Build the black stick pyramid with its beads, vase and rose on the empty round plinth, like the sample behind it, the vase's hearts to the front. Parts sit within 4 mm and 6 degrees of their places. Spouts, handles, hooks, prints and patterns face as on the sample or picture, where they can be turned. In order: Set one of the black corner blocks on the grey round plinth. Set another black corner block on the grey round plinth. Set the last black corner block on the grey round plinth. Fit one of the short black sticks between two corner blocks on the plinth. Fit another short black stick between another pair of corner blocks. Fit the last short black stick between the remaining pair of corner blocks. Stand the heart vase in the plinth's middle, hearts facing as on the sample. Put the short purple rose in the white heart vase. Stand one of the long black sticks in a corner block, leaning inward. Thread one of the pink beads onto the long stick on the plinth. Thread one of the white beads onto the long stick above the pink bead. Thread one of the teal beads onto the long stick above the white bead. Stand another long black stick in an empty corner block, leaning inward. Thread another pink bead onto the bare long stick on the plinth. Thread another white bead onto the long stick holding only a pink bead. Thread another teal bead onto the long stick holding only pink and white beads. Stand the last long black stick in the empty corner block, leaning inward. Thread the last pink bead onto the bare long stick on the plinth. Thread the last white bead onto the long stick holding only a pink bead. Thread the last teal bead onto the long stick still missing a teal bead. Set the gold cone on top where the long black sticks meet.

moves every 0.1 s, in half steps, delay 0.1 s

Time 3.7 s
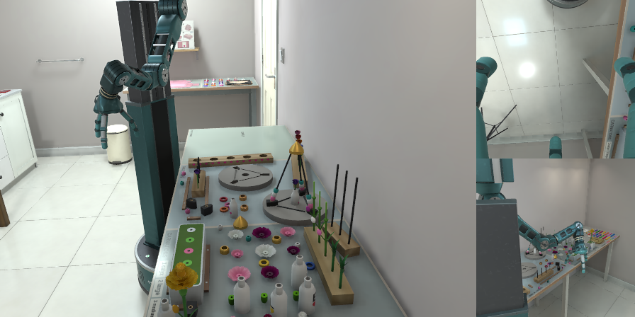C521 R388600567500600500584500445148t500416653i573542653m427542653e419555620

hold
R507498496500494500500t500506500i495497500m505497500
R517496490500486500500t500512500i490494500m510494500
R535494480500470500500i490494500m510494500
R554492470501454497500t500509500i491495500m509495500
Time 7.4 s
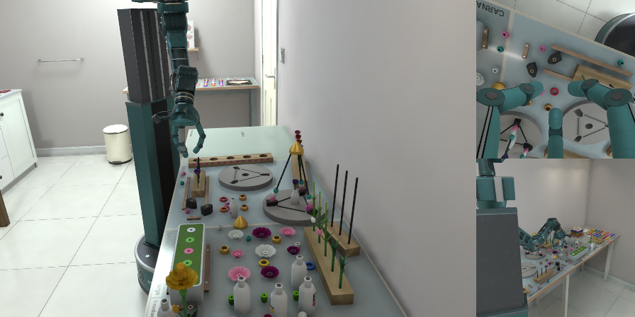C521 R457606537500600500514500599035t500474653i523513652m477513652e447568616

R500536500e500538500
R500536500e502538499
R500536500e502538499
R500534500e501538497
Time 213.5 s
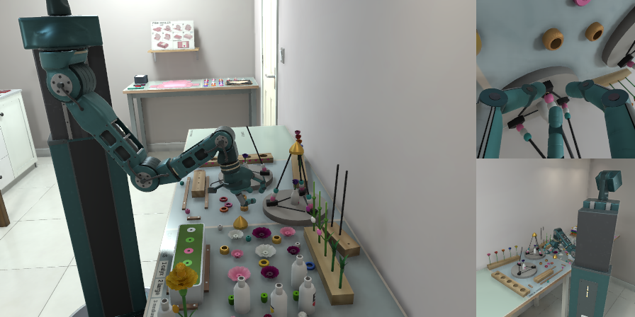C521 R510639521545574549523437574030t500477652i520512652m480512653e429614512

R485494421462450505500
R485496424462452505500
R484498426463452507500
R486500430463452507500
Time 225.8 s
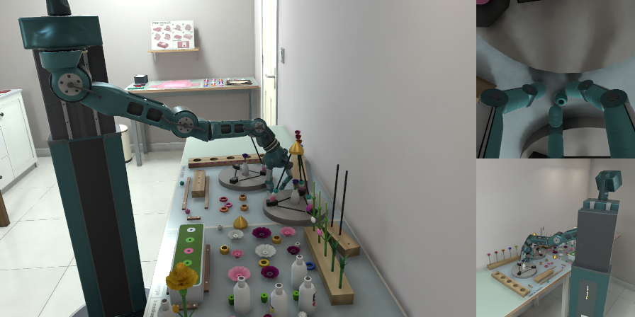C521 R532653562500600500400500508028t500477652i520511653m481511652e454582542

hold
Rt500509500i492496500m507496500
Rt500513500
Rt500511500
Ri495497499m504497500
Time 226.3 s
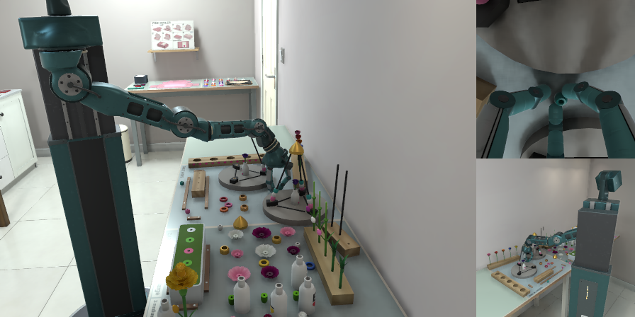C521 R532653562500600500400500508016t500487653i515509654m485509653e454582542

Ri493496498m507496499
Ri491495496m509495498
Ri489494495m512493496
Ri488493493m513492493
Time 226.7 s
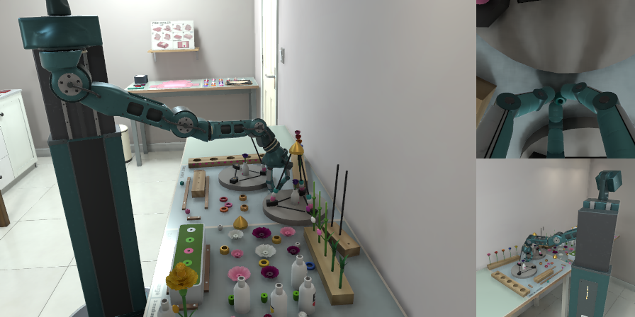C521 R532653562500600500400500508012t500489653i514508654m486508654e454582542

Rt500502499i488493492m513493492
Rt500504499m511494493
hold
hold
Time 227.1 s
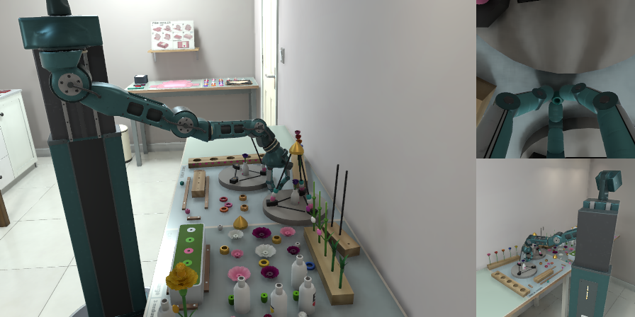C521 R532653562500600500400500508011t500488653i512507652m487508654e454582542

R500494500
R500484500
R500472500
R498460501500502500500
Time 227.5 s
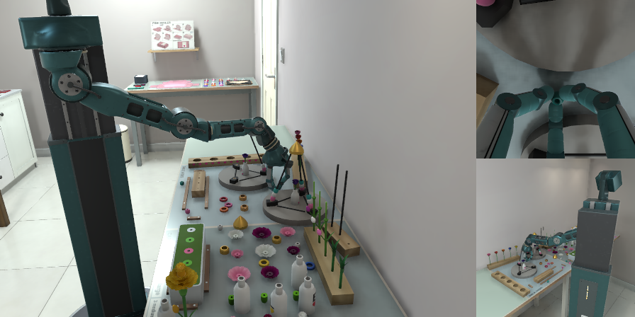C521 R532651562500600500400500508011t500488654i512507652m487508654e453583542

R493438513500512496500
R485418527502522492500
R475408537503528489500
R468406541502530487500
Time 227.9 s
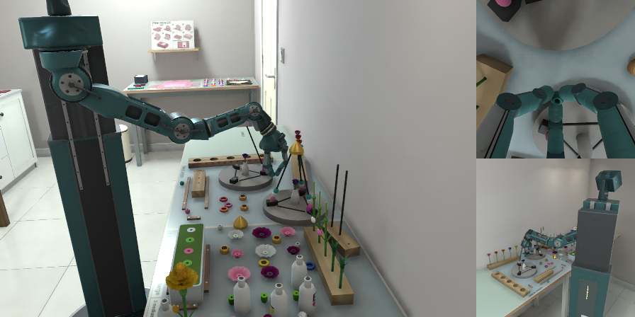C521 R530636566504600501402504519011t500488654i512507652m487508654e450587543

R463404541501530486500
R462404539501530486500
R462404538504530486500
R460404539504530486500
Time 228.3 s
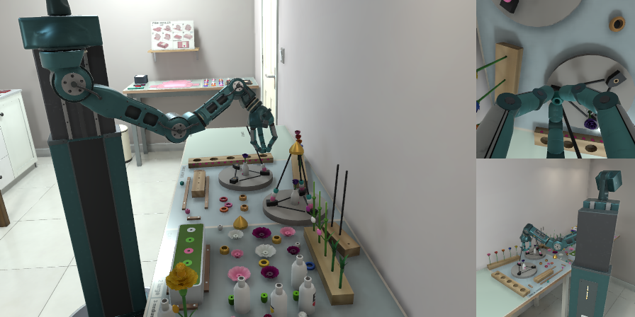C521 R523615574516599501410514541011t500488654i512507652m487508654e445589551

R455406539503528485500
R449410540503528485500
R445420545505528484500
R444436547504526486500
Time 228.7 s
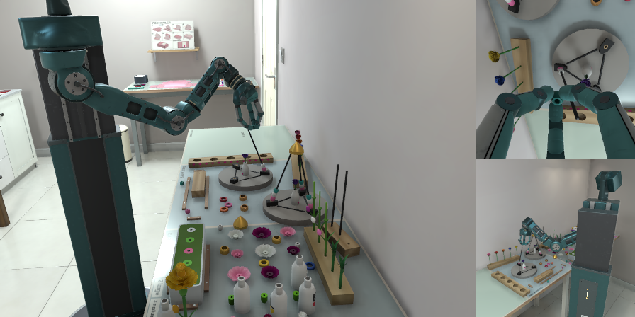C521 R513596583528596500423522560011t500488654i512507652m487508654e442585561

R458464540504520491500
R475490525503514494500
R491502509
R499502503
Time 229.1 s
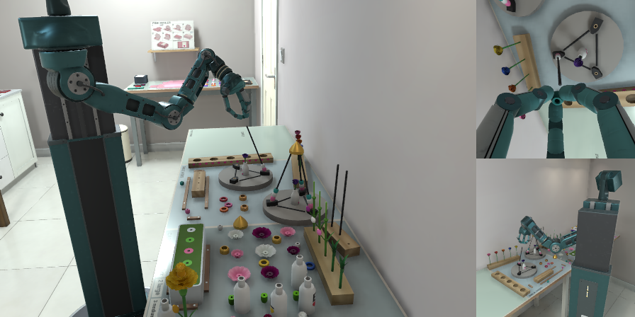C521 R505589590535594499433526570011t500488654i512507652m487508654e437583569

hold
R500500500
R500502500
R500510500498500497500
R503520501499500494500
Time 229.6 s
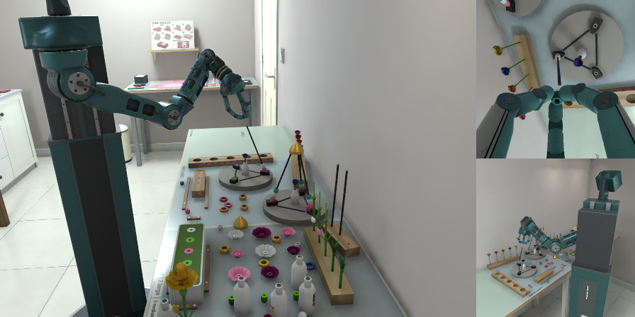C521 R505589590534594498433526570011t500488654i512507652m487508654e437583569

R504526503500500491500
R504526503500500488500
R503522501
R504516500
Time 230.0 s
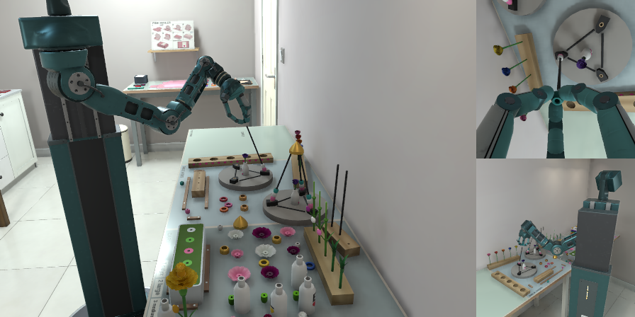C521 R506595590540591498435530570011t500488654i512507652m487508654e434588568

R506512499
R506516499
R511528499504498503500
R517538497507496508500
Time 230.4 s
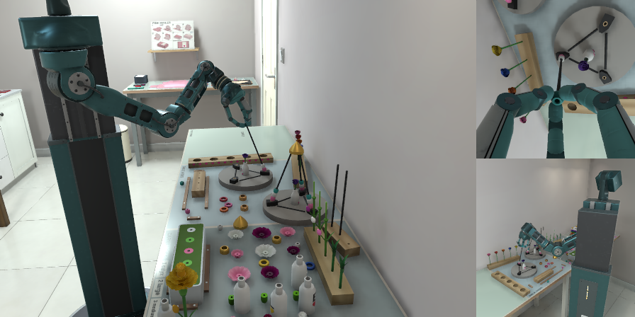C521 R507598590541591498435531570011t500488654i512507652m487508654e433590567

R518540495512496516500
R516534496516494521500
R514532497517494522500
R514532497517494522500
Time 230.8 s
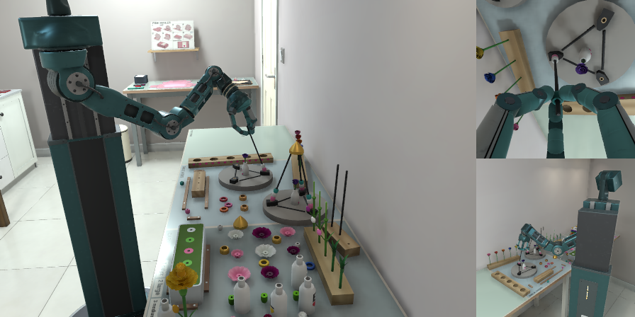C521 R511606590531595507430518570011t500488654i512507652m486508654e437590563

R516532496517494522500
R516532496518494524500t500503497i502501502m503498498
R516532496518492524500t500506496i504502504m505497497
R517534497517492522500t500509494i505503504m506496495
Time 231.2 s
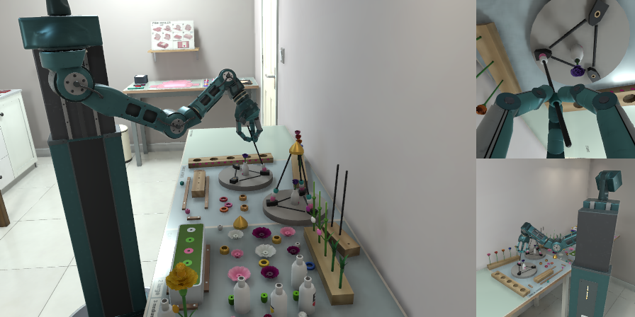C521 R513614590514597520426496567011t500487654i511506651m486508654e443587558

R519548496514494517500t500508495i503501503m508496495
R523562496511496512500t500500501i499499500m501500500
R528570496507498508500t500496503i497498498m498501502
R518546499m497502502
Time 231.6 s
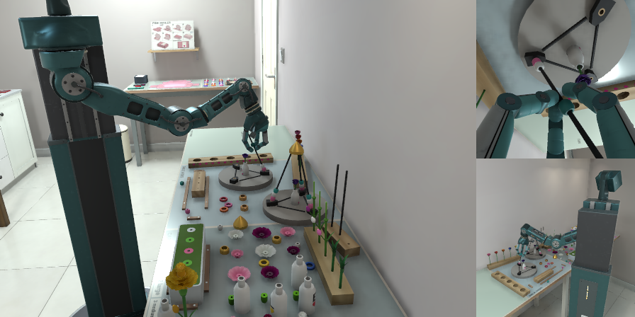C521 R517624589499595531425479562005t500495649i516509655m492505650e448583553

R507516501t500497502i498499498m498501502
Rm498501501
hold
R500500500500500500500
